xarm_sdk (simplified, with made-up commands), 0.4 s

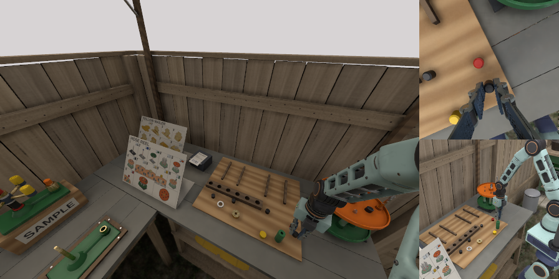R 422 71 69, 1 0 -100, 1 -100 0, 20. Base. Camera -12 191 727, 64 52 -57, 63 -77 0
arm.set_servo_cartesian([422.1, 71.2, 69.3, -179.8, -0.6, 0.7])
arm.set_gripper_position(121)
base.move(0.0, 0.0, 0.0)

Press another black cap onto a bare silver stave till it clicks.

arm.set_servo_cartesian([484.3, 64.7, 144.7, -179.5, -0.5, 4.4])
arm.set_gripper_position(0)
base.move(0.1, 0.0, 0.0)
